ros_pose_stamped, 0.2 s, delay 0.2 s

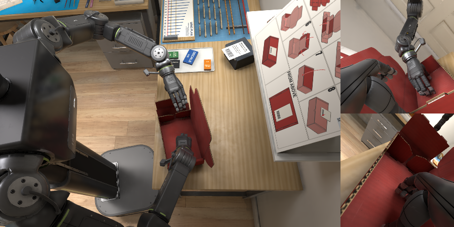R 410 -31 814, 1 1 -100, 14 99 1, 60, tips 12 1 104, 18 74 105, 3 75 105, -10 77 102, -23 78 91. L 420 123 946, 9 -47 -88, -19 85 -48, 81, tips 12 10 103, 18 -89 104, 3 -89 105, -11 -90 102, -24 -87 86. Base. Camera 409 -300 1723, -2 44 -90, 98 -16 -10
right_pose: {position: {x: 0.4100, y: -0.0307, z: 0.8141}, orientation: {x: 0.069, y: 0.998, z: 0.005, w: 0.002}}
right_gripper: {position: 0.0604}
right_thumb: {thumb_x: 0.0125, thumb_y: 0.0015, thumb_z: 0.1039}
right_index: {index_x: 0.0177, index_y: 0.0743, index_z: 0.1052}
right_middle: {middle_x: 0.0033, middle_y: 0.0747, middle_z: 0.1046}
right_ring: {ring_x: -0.0103, ring_y: 0.0769, ring_z: 0.1023}
right_little: {little_x: -0.0232, little_y: 0.0781, little_z: 0.0906}
left_pose: {position: {x: 0.4204, y: 0.1227, z: 0.9456}, orientation: {x: -0.103, y: 0.963, z: -0.249, w: 0.020}}
left_gripper: {position: 0.0806}
left_thumb: {thumb_x: 0.0124, thumb_y: 0.0102, thumb_z: 0.1032}
left_index: {index_x: 0.0181, index_y: -0.0891, index_z: 0.1043}
left_middle: {middle_x: 0.0034, middle_y: -0.0893, middle_z: 0.1053}
left_ring: {ring_x: -0.0106, ring_y: -0.0902, ring_z: 0.1023}
left_little: {little_x: -0.0238, little_y: -0.0875, little_z: 0.0860}
base: {forward: 0.0000, left: 0.0000, turn_left: 0.000}

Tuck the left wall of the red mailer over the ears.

right_pose: {position: {x: 0.4088, y: -0.0328, z: 0.8026}, orientation: {x: 0.069, y: 0.998, z: 0.001, w: 0.000}}
right_gripper: {position: 0.0601}
right_thumb: {thumb_x: 0.0124, thumb_y: 0.0028, thumb_z: 0.1042}
right_index: {index_x: 0.0175, index_y: 0.0754, index_z: 0.1053}
right_middle: {middle_x: 0.0031, middle_y: 0.0755, middle_z: 0.1057}
right_ring: {ring_x: -0.0103, ring_y: 0.0772, ring_z: 0.1017}
right_little: {little_x: -0.0231, little_y: 0.0783, little_z: 0.0907}
left_pose: {position: {x: 0.4172, y: 0.2273, z: 0.9370}, orientation: {x: -0.102, y: 0.966, z: -0.235, w: 0.019}}
left_thumb: {thumb_x: 0.0133, thumb_y: 0.0098, thumb_z: 0.1036}
left_index: {index_x: 0.0181, index_y: -0.0892, index_z: 0.1043}
left_middle: {middle_x: 0.0036, middle_y: -0.0889, middle_z: 0.1055}
left_ring: {ring_x: -0.0105, ring_y: -0.0896, ring_z: 0.1022}
left_little: {little_x: -0.0236, little_y: -0.0869, little_z: 0.0863}
